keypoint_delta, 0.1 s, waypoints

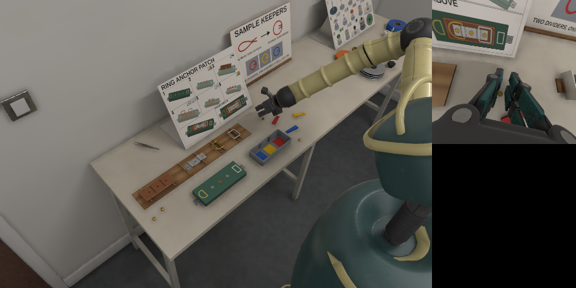R 210 1092 1155, -32 80 51, 85 0 53, 15. Camera 1943, 0 75 66, 100 0 0

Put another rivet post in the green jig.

R502507501499500499498500499
